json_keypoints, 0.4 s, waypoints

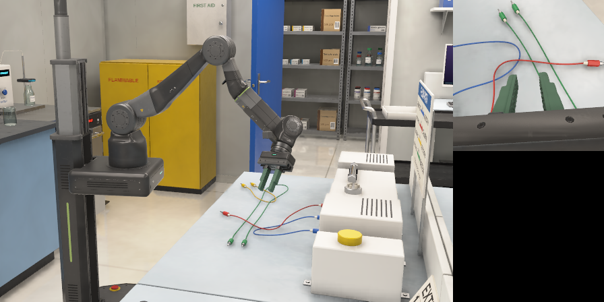R 593 -265 111, -30 -59 -75, -83 54 -10, 28. Base. Camera 637 -1873 598, -10 97 -22, 99 11 1
{"arm": {"points": [628.8, -194.1, 200.2, 612.7, -278.4, 112.9, 572.4, -252.2, 108.3]}, "base": [0.0, 0.0, 0.000]}

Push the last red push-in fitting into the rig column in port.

{"arm": {"points": [621.5, -221.1, 194.1, 569.4, -287.9, 105.7, 544.6, -246.6, 102.3]}}
